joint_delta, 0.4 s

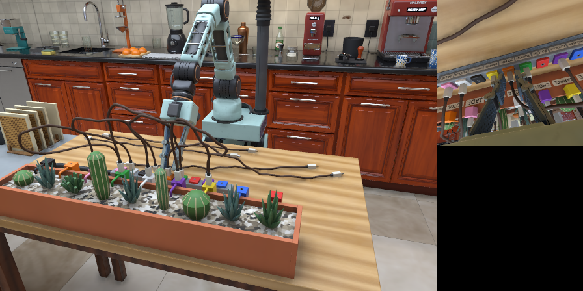R joints 1 19 1 104 -2 21 2, 655 -4 74, 58 -1 -81, 1 100 0, 23. Torso joints 185. Base. Camera 1403 370 508, -87 -26 -42, -28 96 -2

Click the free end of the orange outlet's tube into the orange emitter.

R429414482549476581607500 B500500500
